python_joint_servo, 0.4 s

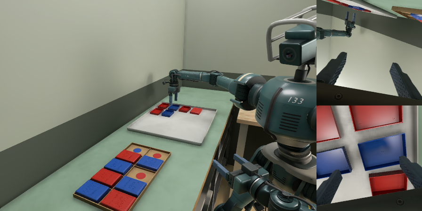R joints 95 105 -92 56 -92 91 -3, 175 -772 74, 0 0 -100, -72 -70 0, 105. L joints 46 57 -65 115 -23 37 -93, 381 44 139, 0 -100 -1, 100 0 0, 79. Torso joints 367. Base. Camera 817 484 549, -36 -87 -34, -92 38 0
right.servo_j([1.652, 1.828, -1.610, 0.984, -1.610, 1.591, -0.044])
right.gripper.move(0.105)
left.servo_j([0.805, 1.001, -1.131, 2.006, -0.401, 0.651, -1.630])
left.gripper.move(0.079)
torso.move(0.367)
base.move(0.000, 0.000, 0.000)

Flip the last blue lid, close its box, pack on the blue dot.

right.servo_j([1.691, 1.814, -1.637, 0.848, -1.630, 1.586, -0.165])
